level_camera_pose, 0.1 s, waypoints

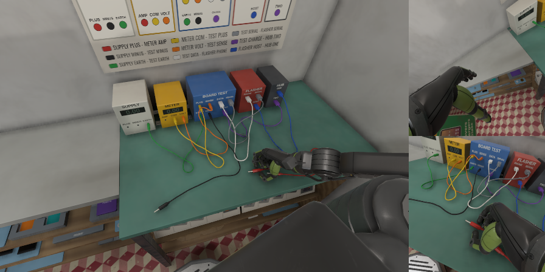R 180 577 331, -42 90 -13, -30 0 95, 10, tips 18 29 106, 18 65 107, 7 43 74, -10 40 66, -21 39 59. L -437 315 35, 0 100 0, 49 0 -87, 96, tips 15 12 123, 21 -106 124, 4 -106 125, -13 -107 122, -28 -104 102. Base. Head -29 49. Camera 574, 0 76 65, 100 0 0
R545644333458590487470500595010t500500500i500500500m500500500r500500500l500500500 L391579259500600500549500413096t500500500i500500500m500500500r500500500l500500500 B500500500 E500500

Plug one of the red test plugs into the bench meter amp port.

R545645333458590487470500595010t500501499r500500499l499500501 E496500
